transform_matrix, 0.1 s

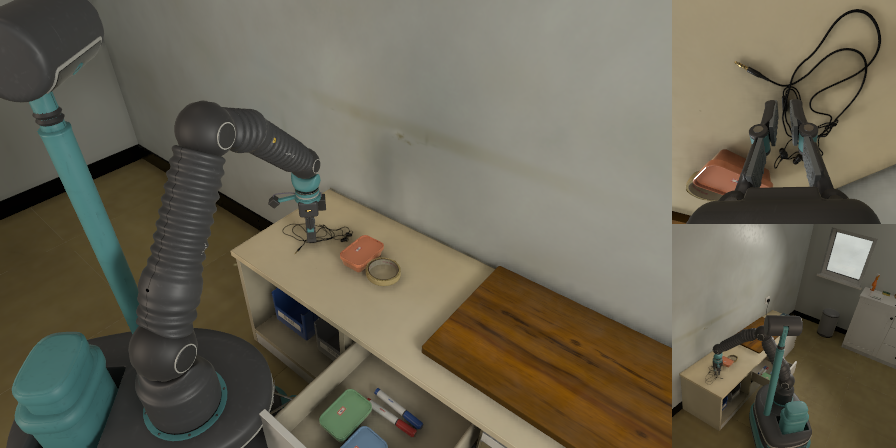R 333 467 430, 0 0 -100, -2 100 0, 13. Camera 399 -596 1282, 0 79 -61, 100 -4 -4
matrix: -1.000 -0.017 0.003 0.333 -0.017 1.000 0.000 0.467 -0.003 0.000 -1.000 0.430; gripper: 0.013

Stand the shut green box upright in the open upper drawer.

matrix: -1.000 -0.017 0.002 0.333 -0.017 1.000 0.000 0.467 -0.002 0.000 -1.000 0.428
